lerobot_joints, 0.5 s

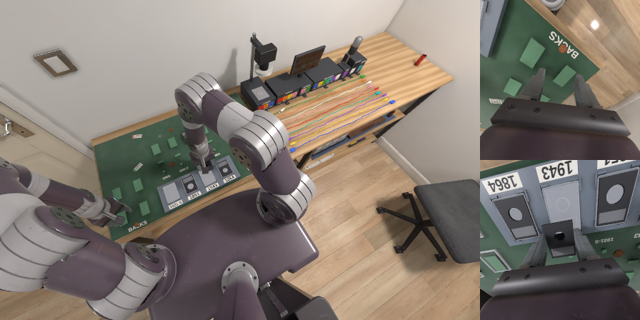R joints -21 40 36 90 0 12 22, 398 -56 859, 1 0 -100, 0 100 0, 53. L joints 27 36 30 110 -7 3 8, 333 331 883, 0 1 -100, -46 89 1, 57. Torso joints 792. Base. Head -27 63. Camera -2 -27 1647, 40 -21 -89, -46 -89 0
{"right_j1.pos": -21.3, "right_j2.pos": 40.2, "right_j3.pos": 36.5, "right_j4.pos": 90.5, "right_j5.pos": -0.1, "right_j6.pos": 12.1, "right_j7.pos": 21.6, "right_grip.pos": 56, "left_j1.pos": 27.1, "left_j2.pos": 36.4, "left_j3.pos": 29.7, "left_j4.pos": 110.5, "left_j5.pos": -7.4, "left_j6.pos": 3.1, "left_j7.pos": 7.6, "left_grip.pos": 60, "t1.pos": 792.0, "forward.pos": 0.0, "left.pos": 0.0, "turn_left.pos": 0.0, "pan.pos": -27.5, "tilt.pos": 63.4}

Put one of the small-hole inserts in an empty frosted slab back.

{"right_j1.pos": -27.0, "right_j2.pos": 38.3, "right_j3.pos": 40.8, "right_j4.pos": 95.5, "right_j5.pos": 3.3, "right_j6.pos": 5.0, "right_j7.pos": 23.4, "right_grip.pos": 54, "left_j1.pos": 27.1, "left_j2.pos": 36.4, "left_j3.pos": 29.7, "left_j4.pos": 110.5, "left_j5.pos": -7.3, "left_j6.pos": 3.1, "left_j7.pos": 7.5, "left_grip.pos": 60, "t1.pos": 792.1, "forward.pos": -0.1, "left.pos": 0.0, "turn_left.pos": 0.0, "pan.pos": -27.5, "tilt.pos": 63.4}
